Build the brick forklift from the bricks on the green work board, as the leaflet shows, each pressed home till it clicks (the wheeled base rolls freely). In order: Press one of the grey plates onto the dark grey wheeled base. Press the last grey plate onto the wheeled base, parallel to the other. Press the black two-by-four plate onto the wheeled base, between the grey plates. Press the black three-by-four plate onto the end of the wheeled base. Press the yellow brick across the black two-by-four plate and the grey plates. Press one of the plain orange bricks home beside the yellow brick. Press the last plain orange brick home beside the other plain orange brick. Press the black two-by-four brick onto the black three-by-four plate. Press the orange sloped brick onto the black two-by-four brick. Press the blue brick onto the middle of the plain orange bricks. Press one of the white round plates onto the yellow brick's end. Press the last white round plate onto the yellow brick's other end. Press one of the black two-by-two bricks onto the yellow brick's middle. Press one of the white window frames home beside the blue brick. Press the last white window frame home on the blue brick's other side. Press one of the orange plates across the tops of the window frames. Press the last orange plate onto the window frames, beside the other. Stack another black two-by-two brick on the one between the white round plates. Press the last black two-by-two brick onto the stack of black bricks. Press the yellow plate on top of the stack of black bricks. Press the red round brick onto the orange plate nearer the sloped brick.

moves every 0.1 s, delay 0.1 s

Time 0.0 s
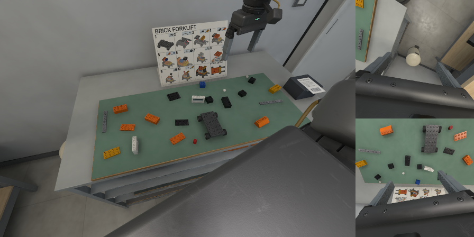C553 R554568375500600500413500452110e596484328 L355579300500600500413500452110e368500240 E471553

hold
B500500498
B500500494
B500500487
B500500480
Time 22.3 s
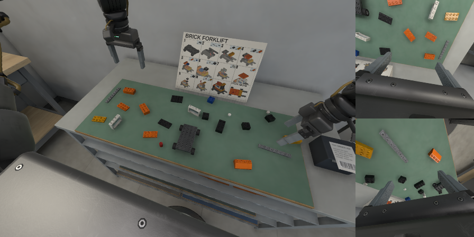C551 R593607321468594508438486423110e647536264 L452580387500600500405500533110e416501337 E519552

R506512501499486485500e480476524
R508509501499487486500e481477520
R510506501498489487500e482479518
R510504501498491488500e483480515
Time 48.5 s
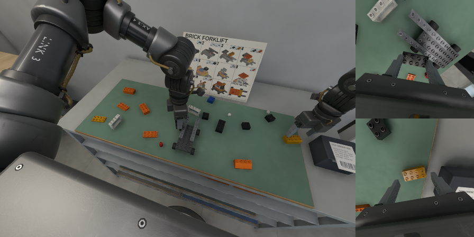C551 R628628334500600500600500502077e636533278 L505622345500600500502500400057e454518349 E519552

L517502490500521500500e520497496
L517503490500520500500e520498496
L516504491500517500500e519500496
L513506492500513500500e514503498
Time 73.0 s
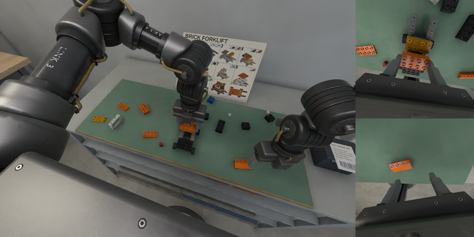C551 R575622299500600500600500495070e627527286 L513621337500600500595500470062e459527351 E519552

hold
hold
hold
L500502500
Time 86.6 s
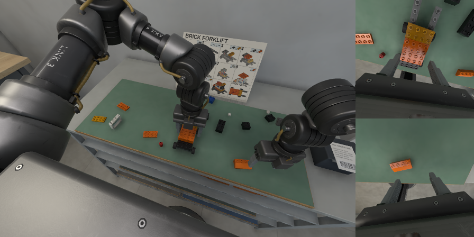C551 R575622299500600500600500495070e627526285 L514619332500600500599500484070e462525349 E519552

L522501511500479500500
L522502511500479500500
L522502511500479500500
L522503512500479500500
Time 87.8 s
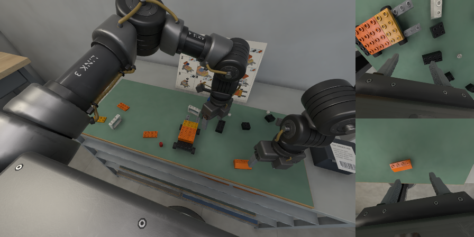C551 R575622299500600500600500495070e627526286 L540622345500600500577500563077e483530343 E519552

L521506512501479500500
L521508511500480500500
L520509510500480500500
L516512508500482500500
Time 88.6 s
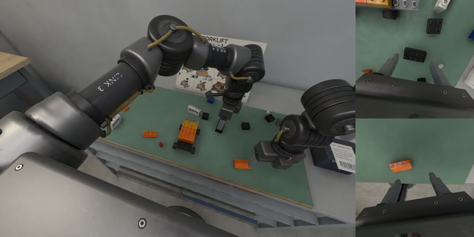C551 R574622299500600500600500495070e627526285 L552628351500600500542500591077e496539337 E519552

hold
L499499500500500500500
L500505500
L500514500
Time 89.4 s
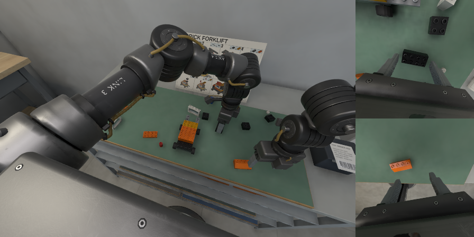C551 R575622299500600500600500495070e627527285 L552636351500600500542500591077e496546338 E519552

hold
L500500500
hold
L500500500500500500460
L500500500500500500460
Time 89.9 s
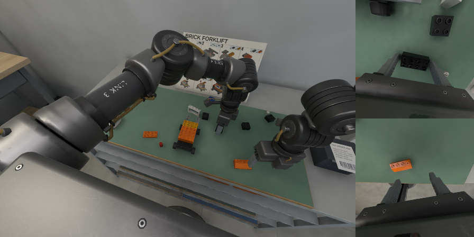C551 R575622299500600500600500495070e627527285 L552638351500600500542500591077e496546338 E519552

L500500500500500500460
hold
L500499500500500500460
L500499500500500500490
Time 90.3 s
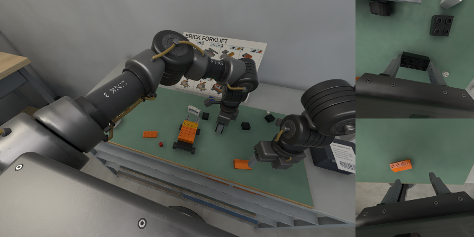C551 R575622299500600500600500495070e627527285 L552638351500600500542500591062e496546338 E519552

L500499500500500500490
L500500499500500500490
hold
hold
L499500500
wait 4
L500492500500502500500
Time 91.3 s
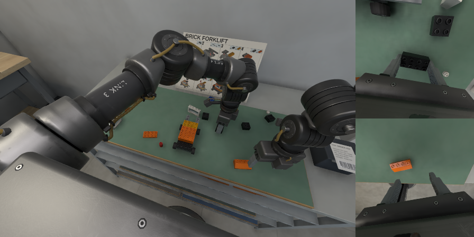C551 R575622299500600500600500495070e627527285 L552638351500600500542500591062e496546338 E519552

L499484500500505500500
L497476498500511500500
L494474496500516500500
L491474493500519500500e490472503
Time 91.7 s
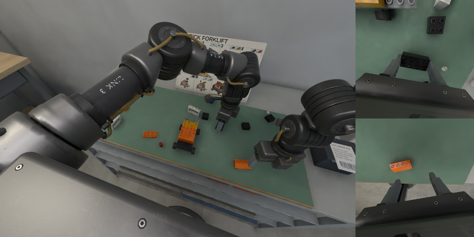C551 R575622299500600500600500495070e627527285 L551631350500600500553500585062e494540339 E519552

L487475492500520500500
L483479489499520500500
L481482487499520500500
L478486486499520501500
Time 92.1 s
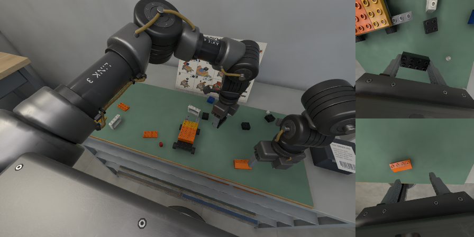C551 R575622299500600500600500495070e627526285 L544621346501600500576500565062e487531341 E519552

L477489485500520501500
L476492484500519500500
L476495484500520500500
L475497484500519500500
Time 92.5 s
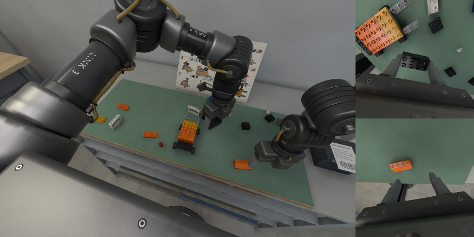C551 R575622299500600500600500495070e627526285 L535619340500600501590499543062e479525344 E519552

L475498484499520501500
L475499483499520500500
L476499484500520500500
L475500484500519500500
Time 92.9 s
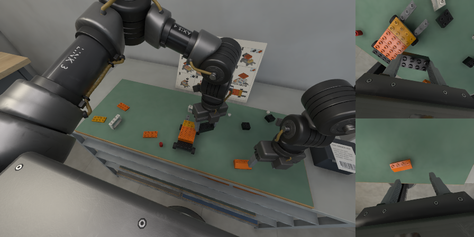C551 R575622299500600500600500495070e627526285 L526618334501600500598499518062e472523346 E519552

L475500484500519501500e486492502
L475501484499520501500e486492502
L476501484500520500500
L476501484500520500500
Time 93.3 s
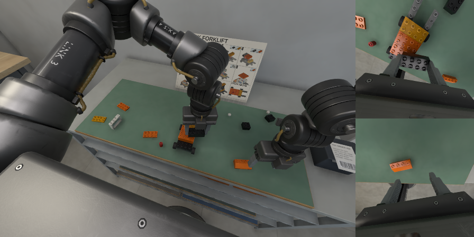C551 R575622299500600500600500495070e627526285 L517619328500600500600500495062e467520347 E519552

L475502484500519500500
L479505486499516500500
L483507489499513500500
L490505493500508501500
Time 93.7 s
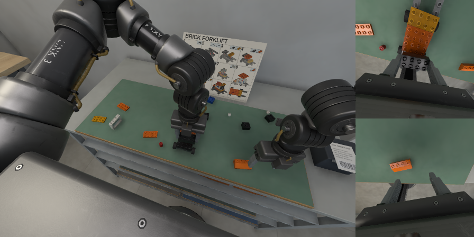C551 R575622299500600500600500495070e627526285 L509620323500600500596499473062e462521348 E519552

L496502497
hold
hold
hold
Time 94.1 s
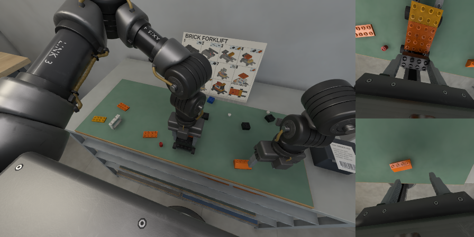C551 R574622299500600500600500495070e627526286 L508621322500600500596500470062e462521348 E519552

L500507501
L500513501
L500516500
L500513500
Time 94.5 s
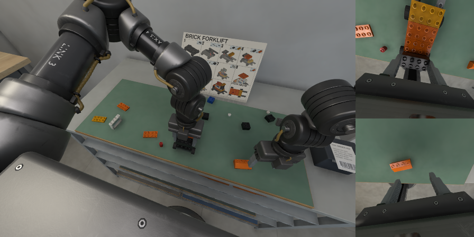C551 R575622299500600500600500495070e627526285 L508625322499600500596501471062e463524349 E519552

L500508500
L500504500
L500503500
L500504501
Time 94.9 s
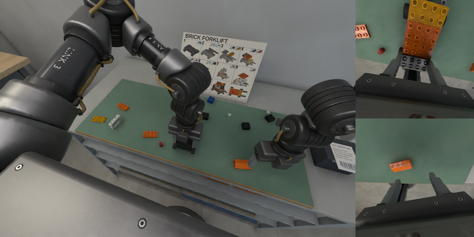C551 R575622299500600500600500495070e627526286 L508627322500600500596500471062e464526349 E519552

hold
hold
hold
hold
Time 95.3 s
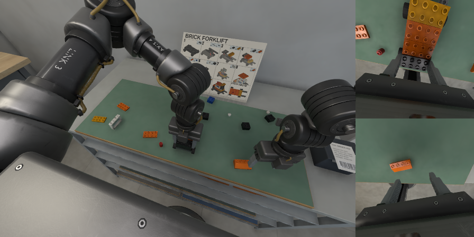C551 R575622299500600500600500495070e627526286 L508628323500600500596500470062e464527349 E519552

L500504500
L500508500
L499511499499500500500
L499514499
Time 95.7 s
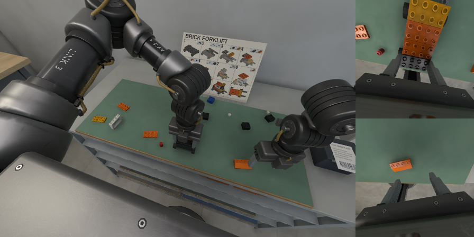C551 R575622299500600500600500495070e627527286 L509628323500600500596500470062e464528350 E519552

hold
hold
hold
L500506501
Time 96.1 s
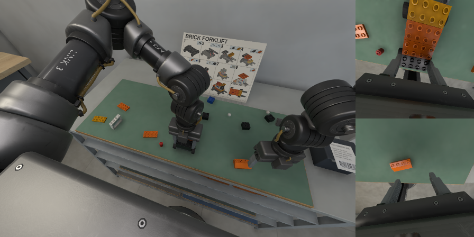C551 R575622299500600500600500495070e627527286 L509629323500600500596500470062e464528350 E519552

L500501501500500500500
L500500500
L500500500500500500510
L499500499500500500508
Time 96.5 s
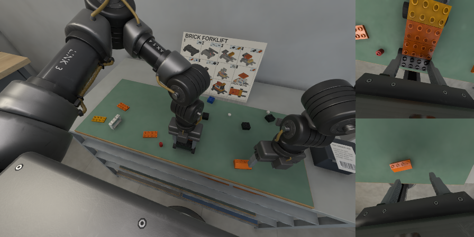C551 R575622299500600500600500495070e627526285 L508628322500600500596500470062e463528349 E519552

hold
hold
hold
hold
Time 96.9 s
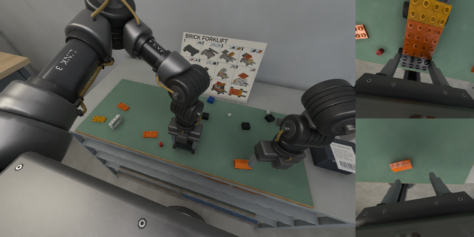C551 R575622299500600500600500495070e627526285 L508628322500600500596500470070e463528350 E519552

R495502503500500500507 L500492500
R490505507 L500483503e495483497
R483509512 L498474512
R479512515 L494470524500499500500
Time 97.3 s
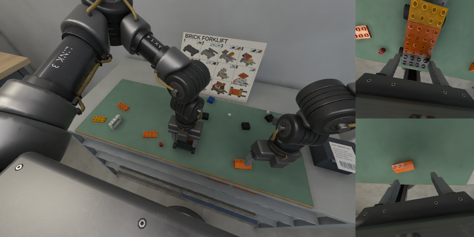C551 R570624302500600500600500495077e624528289 L508622325500600500596500471070e461523349 E519552

R481513513 L491476538
R487512509 L488484550
R494508504 L487493556
L488495557500499500500e477497501
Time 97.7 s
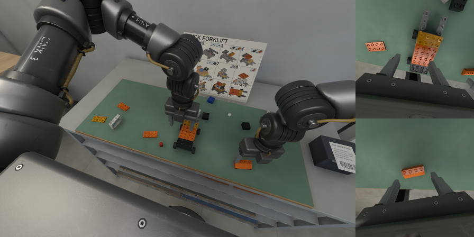C551 R566628305500600500600500495077e619532294 L504616341500600500596500471070e450519349 E519552

L488497556
L487496557501499500500
L486498558
L487501557501499500500
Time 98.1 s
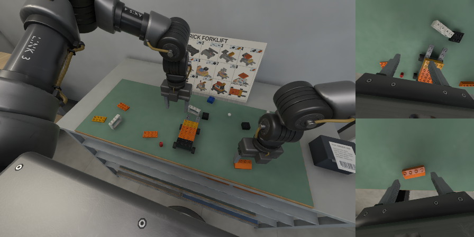C551 R566628305500600500600500495077e619532294 L499614363500600500596500472070e445519350 E519552

L488508552
L490513544500499500500
R500500500 L494518529
L497518515
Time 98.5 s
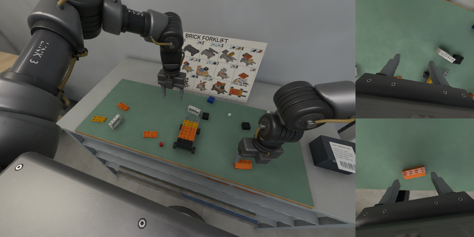C551 R566628305500600500600500495077e619532294 L495619380500600499596500473070e446524351 E519552

L500513505
L500505501
hold
hold
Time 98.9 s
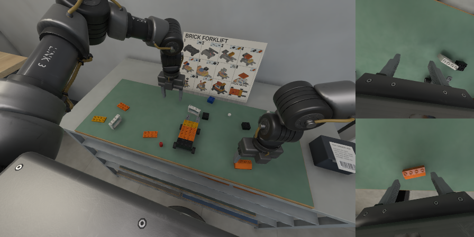C551 R566628305500600500600500495077e619532294 L495622382500600499596500473070e447526352 E519552

hold
R500505500
R500512500
R500519500
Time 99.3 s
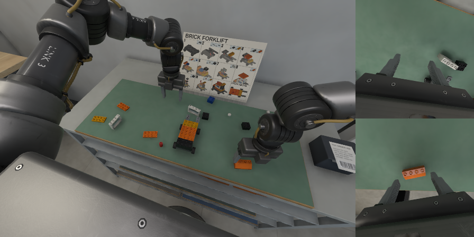C551 R566630305500600500600500495077e619533294 L495622382500600500596500473070e447526352 E519552

R500523501
R500521500
R499516500500501500500
R499509500
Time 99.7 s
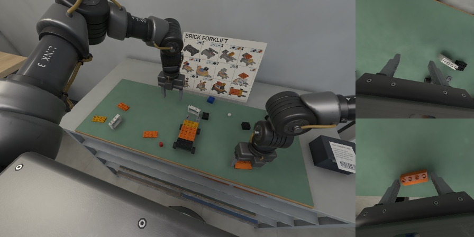C551 R565638305500600500600500494077e618540296 L495622382500600500596500473070e447526352 E519552

hold
hold
hold
R501499500500500500460
R501499500500500500460
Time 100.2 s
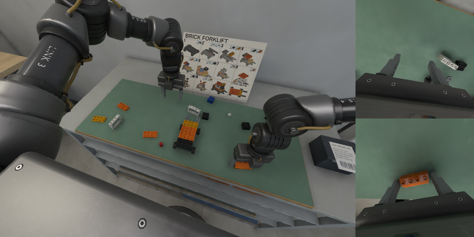C551 R566639305500600500600500494077e618541296 L495622382500600500596500473070e447526352 E519552

R500500500500500500460
R500500499500500500460
R500500499500500500490
R500500500500500500490
R500500500500500500490
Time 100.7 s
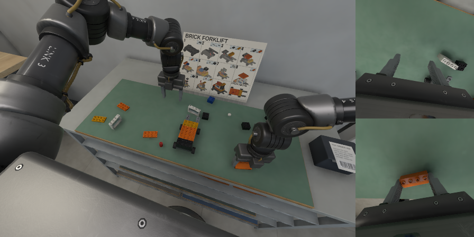C551 R566638305500600500600500494063e618541296 L495622382500600500596500473070e447526352 E519552

L500500500
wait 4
R497492501
R492484502500502500500
R478476507500504500500e482478509
R464473510500505500500e467477516
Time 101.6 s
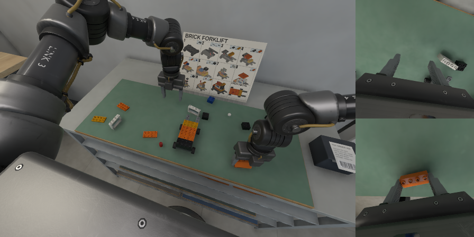C551 R562634306500600500600500491063e615537297 L495622382500600500596500473070e447526352 E519552

R452473514500505500500e456477520
R446474516500506500500
R443478518500506500500
R442480518500506500500
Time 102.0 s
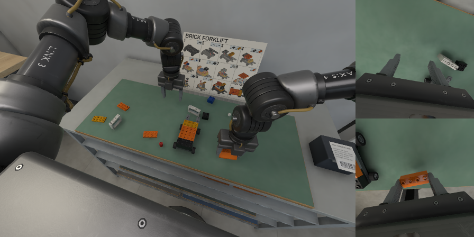C551 R540623313500600500599500483063e598529304 L495622382500600500596500473070e447526352 E519552

R441484518500506500500
R440488518500506501500
R443494517500506501500
R448500515500506500500
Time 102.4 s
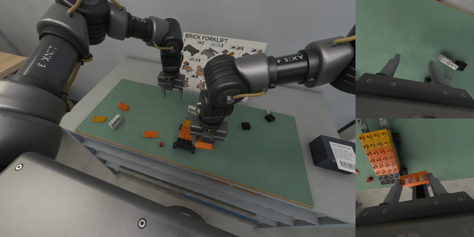C551 R521619319500600500597500476063e576527309 L495622382500600500596500473070e447526352 E519552

R460505512500505500500e459504504
R473508508501504500500
R488506504
hold
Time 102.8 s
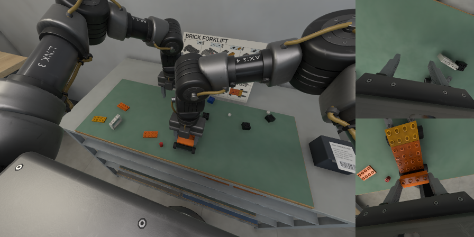C551 R509621323500600500596500471063e564530310 L495622382500600500596500473070e447526352 E519552

hold
hold
hold
R500501501
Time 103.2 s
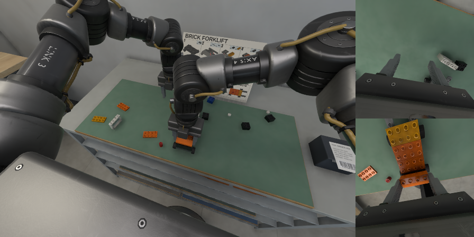C551 R508621323500600500596500471063e564530310 L495622382500600500596500473070e447526352 E519552

R501503501500501500500
R501504501
hold
R500503500
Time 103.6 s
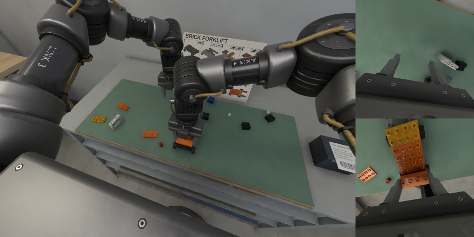C551 R509623323500600500595500470063e564530310 L495622382500600500596500473070e447526352 E519552

R500503500
R500503499
hold
hold
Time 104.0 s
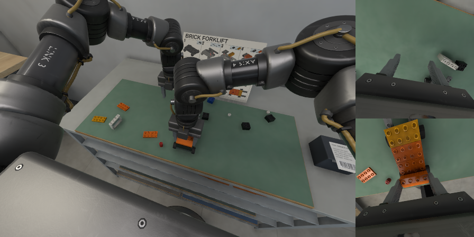C551 R509623323500600500595500470063e564531311 L495622382500600500596500473070e447526352 E519552

R500501500
hold
R500499500
R500497500
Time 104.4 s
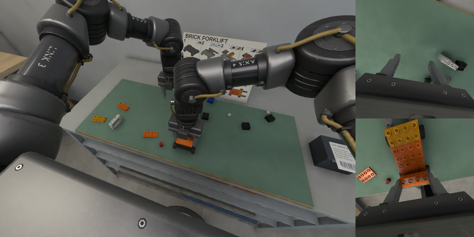C551 R509623323500600500595500470063e564531311 L495622382500600500596500473070e447526352 E519552

R500496500
R500497499
R500500499
R500504499
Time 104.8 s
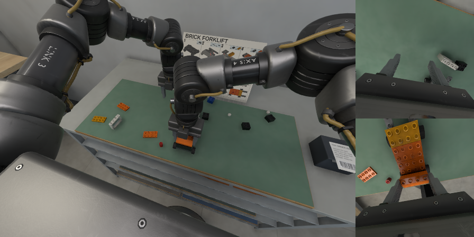C551 R509622323500600500595500470063e564530310 L495622382500600500596500473070e447526352 E519552

hold
R500503500
hold
hold
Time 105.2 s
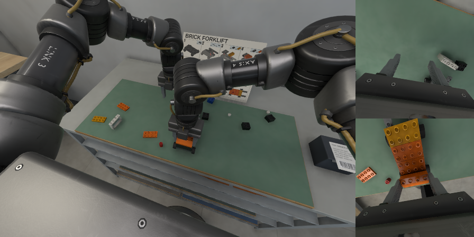C551 R509623323500600500595500470063e564531311 L495622382500600500596500473070e447526352 E519552

hold
hold
R500504499
R500507499499500500500
R500511499
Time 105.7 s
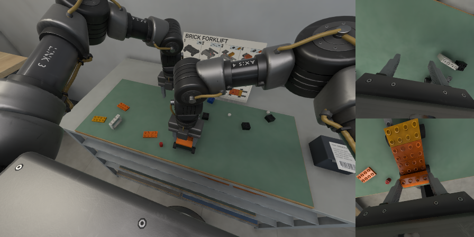C551 R509624323500600500595500470063e564531311 L495622382500600500596500473070e447526352 E519552

R500514500
hold
hold
R501506500
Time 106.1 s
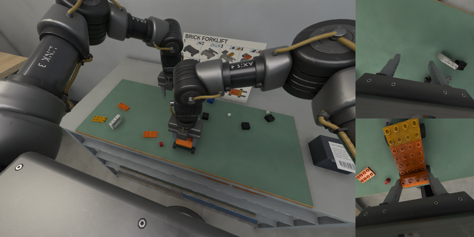C551 R508624323500600500595500470063e563532312 L495622382500600500596500473070e447526352 E519552

R501501500500500500500
R501500501
R501500500500500500510
R500500499500500500508
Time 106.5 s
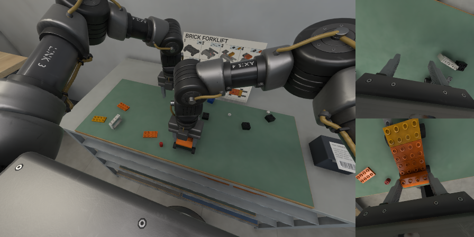C551 R509624323500600500595500470063e564532310 L495622382500600500596500473070e447526351 E519552

R500500499
hold
hold
hold
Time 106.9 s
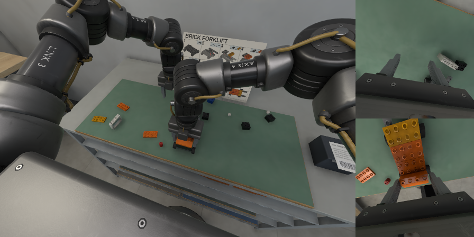C551 R509624323500600500595500470071e564532311 L495622382500600500596500473070e447526352 E519552

hold
hold
R500491500500501500500 L499500506500500500475
R503482500500503500500 L497501513
R511470503500506500500e511472493 L495502523e505510502
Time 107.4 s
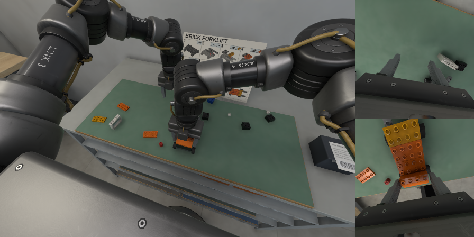C551 R509622323500600500595500469071e564530310 L495622383500600500596500474059e448527352 E519552

R522465505500509500500e520463490 L494503530
R537466508500510500500e533467489 L493505535
R550475509500510500500e544478489 L493507534501500500500e516519502
R559487511499510500500e550490489 L495510526e513520503
